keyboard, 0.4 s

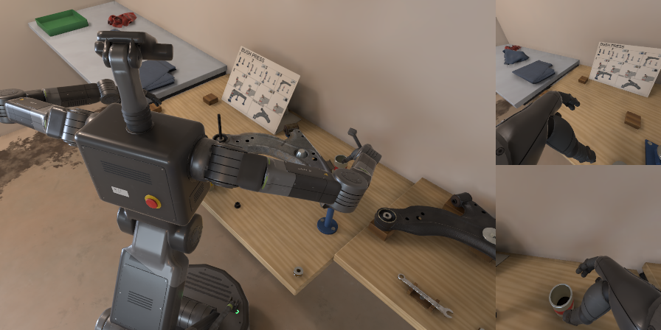R 406 963 1077, -35 79 50, 82 -1 58, 74, tips 15 2 125, 23 91 125, 6 91 125, -10 40 66, -22 39 60. L -394 842 1242, 57 82 -1, -2 0 -100, 88, tips 15 5 125, 24 -98 126, 7 -98 125, -10 -40 66, -21 -39 59. Base. Camera 1833, -1 68 73, 100 1 0

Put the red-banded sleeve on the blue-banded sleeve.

R> a12 f25 w15
